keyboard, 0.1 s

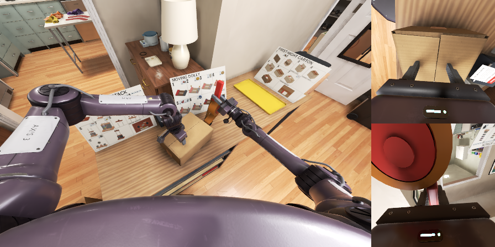R 170 483 546, -65 -20 73, -74 -6 -67, 22. L -37 612 337, 12 99 10, -68 0 74, 70. Base. Head 0 54. Camera 750, 0 81 58, 100 0 0

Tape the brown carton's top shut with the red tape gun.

R> a2 r1 x22 L> x1
